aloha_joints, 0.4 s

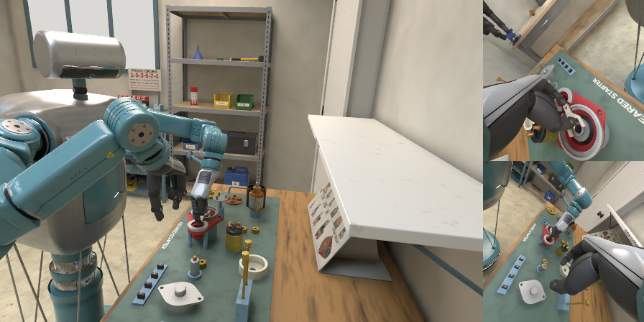R joints 73 58 -33 105 104 -94 -30, 463 -269 1038, 0 0 -100, 27 96 0, 23, tips 15 20 125, 15 73 125, 6 43 74. L joints 89 21 -81 95 90 -67 -20, 462 -14 895, 0 12 -99, 3 99 12, 18, tips 15 -25 124, 15 -71 125, 6 -44 70. Torso joints 239. Base. Camera 689 -817 1327, -13 95 -30, 99 15 4
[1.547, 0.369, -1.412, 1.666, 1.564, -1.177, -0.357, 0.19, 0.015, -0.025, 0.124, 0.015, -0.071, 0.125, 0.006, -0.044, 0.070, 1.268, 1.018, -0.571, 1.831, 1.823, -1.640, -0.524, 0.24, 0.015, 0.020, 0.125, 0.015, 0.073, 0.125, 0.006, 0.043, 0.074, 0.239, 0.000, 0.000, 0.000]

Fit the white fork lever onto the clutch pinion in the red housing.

[1.546, 0.369, -1.412, 1.666, 1.564, -1.177, -0.357, 0.19, 0.015, -0.023, 0.124, 0.015, -0.073, 0.125, 0.006, -0.044, 0.071, 1.268, 1.018, -0.571, 1.831, 1.823, -1.640, -0.524, 0.24, 0.015, 0.020, 0.124, 0.015, 0.074, 0.125, 0.006, 0.044, 0.074, 0.239, 0.000, 0.000, 0.000]
